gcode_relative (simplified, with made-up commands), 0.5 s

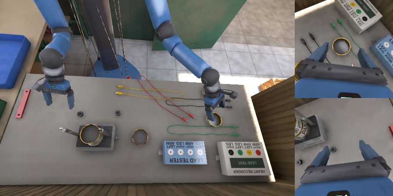R 516 -276 110, 53 -25 -81, -43 -90 0, 94. L 760 463 108, 59 31 -74, 47 -88 0, 94. Camera 835 -9 780, -33 20 -92, 29 95 10

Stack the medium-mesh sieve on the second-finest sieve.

T1 G91 G1 X-0.6 Y0.7 Z-28.0
T2 G91 G1 X-0.2 Y1.0 Z-27.9
